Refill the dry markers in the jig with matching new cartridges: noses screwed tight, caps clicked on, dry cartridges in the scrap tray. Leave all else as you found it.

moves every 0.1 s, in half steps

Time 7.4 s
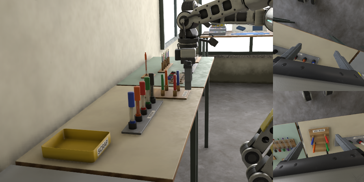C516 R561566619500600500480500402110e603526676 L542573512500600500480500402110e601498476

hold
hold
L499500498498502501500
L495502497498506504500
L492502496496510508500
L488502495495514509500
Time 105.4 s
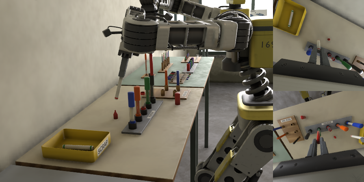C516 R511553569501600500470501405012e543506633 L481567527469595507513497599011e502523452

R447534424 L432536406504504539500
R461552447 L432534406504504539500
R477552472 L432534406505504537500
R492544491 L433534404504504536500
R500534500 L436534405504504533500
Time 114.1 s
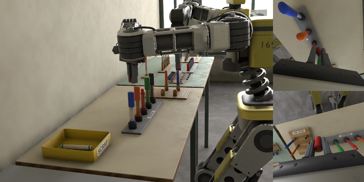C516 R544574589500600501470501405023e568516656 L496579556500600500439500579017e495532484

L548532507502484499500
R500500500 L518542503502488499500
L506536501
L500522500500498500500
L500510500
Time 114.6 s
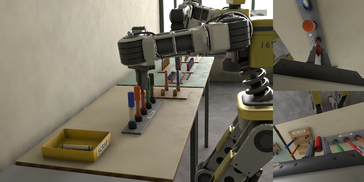C516 R544573589500600501470501405023e568516656 L502587557500600500432500573017e496536485

hold
hold
L500506500500506500500
L500514500500520500500
L498512501500558500500
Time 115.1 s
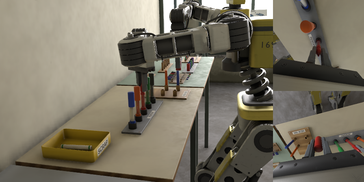C516 R544573589500600501470501405023e568516656 L502589556500600500436500577017e496537485

L500506503501596502500
L500506503500614500500
L500506503502618499500
L500506503502618499500
L500506503501618502500
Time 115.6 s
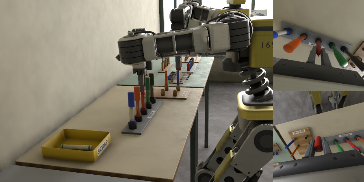C516 R544573589500600501470501405023e568516656 L502589557500600500531500595017e496535485

L500506503501620502500
L501506502502620499500
L501506502502618499500
L501506502502618499500
L500506500502618499500
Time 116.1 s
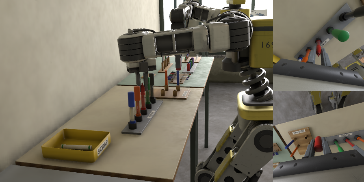C516 R544573589500600501470501405023e568516656 L502589557500600500599500514017e495534485

L500506500500618500500
L500506500500620500500
L500506500500620500500
L500506500500618500500
L500506500500618500500
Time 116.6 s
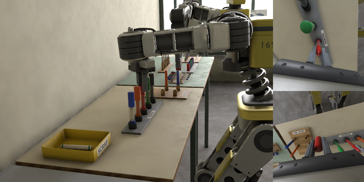C516 R544573589500600501470501405023e568516656 L502589557500600500557500418017e495533485

L498506501500618500500
L498506501500618500500
L498504501500618500500
L498500501500612500500
L498500501500576500500
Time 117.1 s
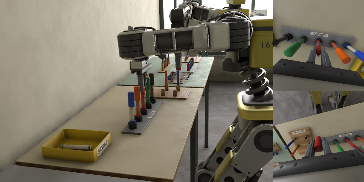C516 R544574589500600501470501405023e568516656 L502589556500600500454500411017e495532485

L498500501500536500510
L498500501500508500500
L498500501500484500500
L500500500500442500500
L502500499500404500500
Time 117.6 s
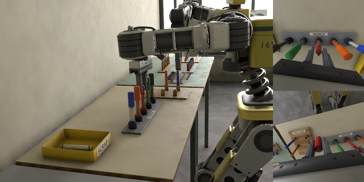C516 R544573589500600501470501405023e568516656 L502589557500600500458500409027e495532485

L500500500500388500500e500498500
L500500500500384500500
L500500500500382500500
L500500500500382500500
L500500500500382500500
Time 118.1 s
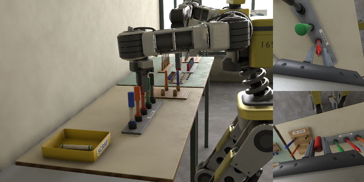C516 R544573589500600501470501405023e568516656 L502589557500600500552500414027e495532485

L500500500500382500500
L500500500500382500500
L500500500500384500500
L500500500500384500500
L500500500500382500500
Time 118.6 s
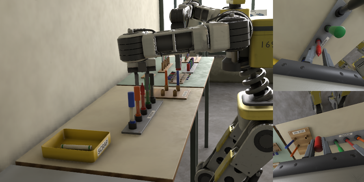C516 R544573589500600501470501405023e568516656 L502589557500600500598500519027e495534485

L500500500500382500500e500498503
L500500500499382498500
L500500500499384498500
L500500500500384500500
L500500500500382500500
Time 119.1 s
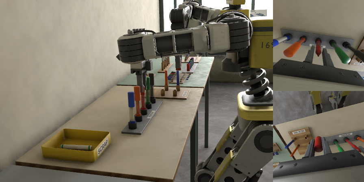C516 R544573589500600501470501405023e568516656 L502589557500600500527500596027e495535485

L500500500500382500500
L500500500498382501500
L500500500500390500500
L500500500500426500500
L500502500500466500473
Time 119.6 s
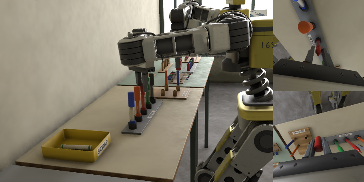C516 R544573589500600501470501405023e568516656 L502589557500600500435500576027e496537484

L500502500500494500500
L500502500500516500500
L498502501500558500500
L498502501500598500500
L498502501500614500500
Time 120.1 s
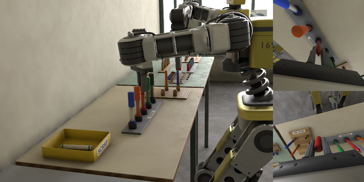C516 R544573589500600501470501405023e568516656 L502589557500600500467500594017e496536485

L498502501500618500500
L498502501500618500500
L498502501500618500500
L498502501501618502500
L498502501501618502500
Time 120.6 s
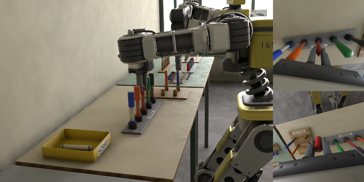C516 R544573589500600501470501405023e568516656 L502589556500600500570500572017e495535485

L500502503500618500500
L500502503500618500500
L500502503502616499500
L500502503502616499500
L500502503501618502500
